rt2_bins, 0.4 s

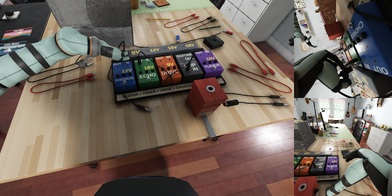R 441 -373 270, 18 62 -76, 96 -27 0, 81, tips 13 -10 103, 18 89 104, 3 90 105. L 632 71 119, 74 -43 -51, 50 87 0, 4, tips 15 -27 91, 16 -48 92, 5 -38 52. Base. Head -1 44. Camera 192 -3 473, 54 -2 -84, -2 -100 0

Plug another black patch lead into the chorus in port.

0 128 128 128 128 128 128 0 128 128 128 128 128 128 128 128 128 124 129 127 118 109 128 255 128 128 128 128 128 128 128 128 128 128 128 128 128 128
